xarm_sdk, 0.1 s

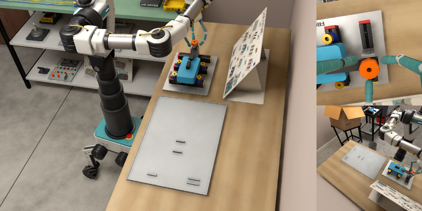R 430 229 133, 0 0 -100, 50 86 0, 50, tips 0 -31 200, 27 16 200, -27 15 200. Base. Camera 1021 -1274 1375, -34 60 -72, 91 40 -9
arm.set_servo_cartesian([429.5, 228.9, 133.2, 180.0, 0.2, 149.7])
arm.set_gripper_position(241)
arm.move_thumb(0.0, -31.3, 199.6)
arm.move_index(26.8, 15.8, 199.8)
arm.move_middle(-27.0, 15.3, 199.8)
base.move(0.0, 0.0, 0.0)

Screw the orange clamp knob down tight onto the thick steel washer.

arm.set_servo_cartesian([429.6, 228.1, 133.4, 180.0, 0.1, 149.2])
arm.set_gripper_position(218)
arm.move_thumb(0.0, -27.3, 199.6)
arm.move_index(22.8, 13.8, 199.8)
arm.move_middle(-23.0, 13.3, 199.8)
base.move(0.0, -0.1, 0.0)
